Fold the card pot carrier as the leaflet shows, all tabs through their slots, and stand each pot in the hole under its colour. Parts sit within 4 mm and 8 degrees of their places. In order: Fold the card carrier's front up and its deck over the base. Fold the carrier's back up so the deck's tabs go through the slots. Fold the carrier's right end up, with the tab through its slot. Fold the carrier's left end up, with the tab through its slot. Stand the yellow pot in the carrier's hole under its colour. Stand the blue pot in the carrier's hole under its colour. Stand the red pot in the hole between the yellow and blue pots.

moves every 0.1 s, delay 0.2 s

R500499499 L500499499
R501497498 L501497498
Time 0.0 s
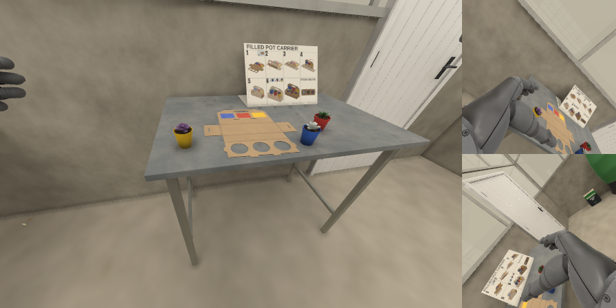C537 R574498296483505598598500517096t515488623i521606624m504606625r487607622l472604602e622500205 L446511292574515566566500425096t515512623i521394624m504394625r487393622l472396602e371557226 E493517

R501493497e499493496 L501493497e501496501
R501487496501500500500e498485494 L501487497501500500500e502492499
R501482495e497476493 L500482496e502487495
R500480496501500500500e497471494 L501479497e503483494
R500477498e496467493 L501475498e504480495
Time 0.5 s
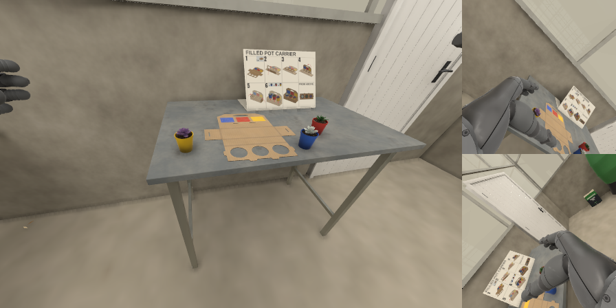C536 R574498298483504598598500517096t515488623i521606624m504606625r487607622l472604602e622502206 L446512293574514566566500425096t515512623i521394624m504394625r487393622l472396602e372559228 E493517

R501474499e496466493 L501473499500500500500e505479498
R501472499e496466493 L500472499e505478498
R500475499e496467494 L500475499e504479495
R500478499e496469496 L500478499e503480493
R501479500e497471496 L501479499e503481494
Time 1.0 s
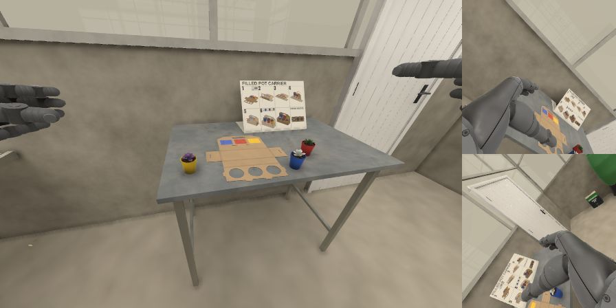C531 R572503309482503598598500518096t515488623i521606624m504606625r487607622l472604602e618500214 L444516304574514566567501425096t515512623i521394624m504394625r487393622l472396602e373565238 E493517

R501480500e497471497 L501480500e503482494
R500479500e497470497 L500479500e503481494
R500478500e497471497 L500478500e504481495
R501479500e497472497 L500479500e504481496
R501480500e497472498 L500479501e503482495
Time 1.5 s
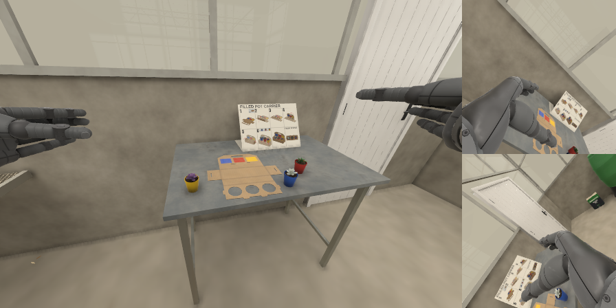C526 R571507319482503598598500518096t515488623i521606624m504606625r487607622l472604602e615500222 L443520314574514566567500426096t515512623i521394624m504394625r487393622l472396602e373570244 E493517

R500479501e497472499 L501479501e503481496
R500479501e497472499 L501479501e504481496
R500479501e497473499 L500479501e504481497
R500478501e498474498 L500478501e504481498
R500479501e498475499 L500479501e504481498
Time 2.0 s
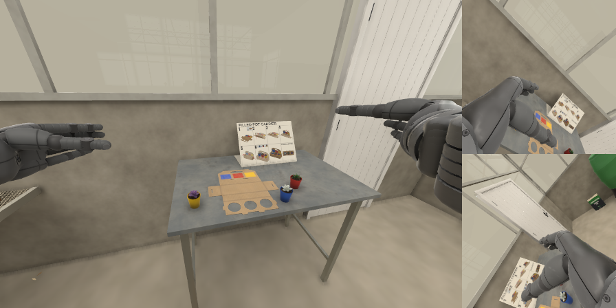C523 R570510328482503598598500518096t515488623i521606624m504606625r487607622l472604602e613500230 L442523322574514566567500426096t515512623i521394624m504394625r487393622l472396602e374575251 E493517

R501481501e498475499 L500481501e503483497
R501480501e498475499 L500480501e503482498
R500480501e498476499 L500479501e504482499
R500480501499500500500e498477500 L500480501e504482500
R500481502e498477500 L500481501e504483499
